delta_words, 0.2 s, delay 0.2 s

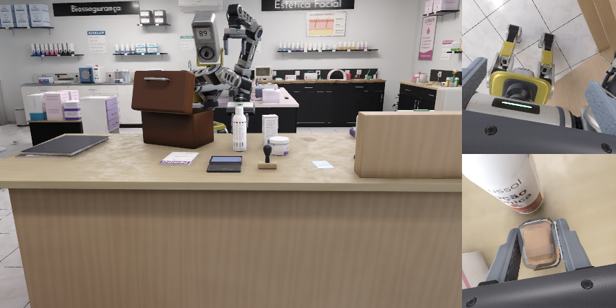R 27 290 1427, -11 84 -53, -98 0 20, 38. L 22 -21 1965, 0 100 0, -75 0 -66, 110. Camera 1305, 0 26 97, 100 2 0

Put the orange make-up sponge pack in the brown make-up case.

R up 20 away 1 close 10 L right 0
